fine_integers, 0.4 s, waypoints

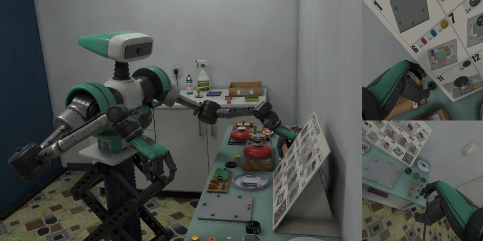R 430 -362 192, 0 0 -100, 100 9 0, 49, tips 15 14 124, 24 79 125, 6 79 125, -10 40 66, -21 39 60. L 671 232 61, 0 0 -100, -96 -28 0, 34, tips 15 -22 124, 24 -72 125, 6 -72 125, -10 -40 66, -21 -39 60. Base. Camera 995 -1192 648, -48 83 -28, 88 48 -7
42964,-36249,19234,-21204,-23174,-19,4939,1527,1426,12396,2413,7855,12505,619,7875,12466,-992,4002,6591,-2101,3931,5984,67086,23184,6063,-25116,18865,-13,3424,1527,-2246,12446,2364,-7175,12534,641,-7164,12508,-1016,-4024,6621,-2129,-3868,5992,0,0,0

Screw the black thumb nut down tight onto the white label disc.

42960,-36254,19234,-21204,-23175,-20,4976,1543,1399,12395,2410,7864,12504,616,7861,12463,-995,4001,6591,-2154,3934,5908,67156,23173,1580,-25048,18828,49,3430,1538,-2220,12450,2362,-7148,12531,639,-7143,12514,-1024,-4028,6640,-2053,-3865,5938,-14,1,-3
